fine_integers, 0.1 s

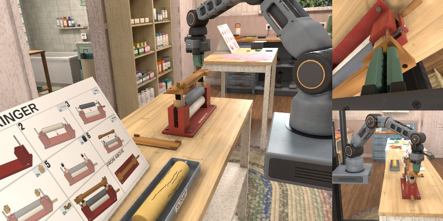R 507 -310 202, 0 0 -100, -55 -84 0, 4. Base. Camera 145 838 420, 40 -85 -34, -91 -40 -6
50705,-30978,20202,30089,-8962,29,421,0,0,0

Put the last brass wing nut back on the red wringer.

50603,-30872,20083,27295,-15497,43,0,-1,-4,0
